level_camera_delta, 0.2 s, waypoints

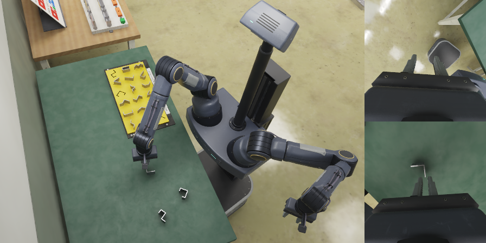R -97 1379 652, 0 100 0, -98 0 -19, 13. L 521 1260 367, 0 100 0, -91 0 41, 45. Base. Camera 1457, 5 84 54, 100 -6 0

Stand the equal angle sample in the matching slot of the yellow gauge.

R504511488500498500500 L500500500 B500500500
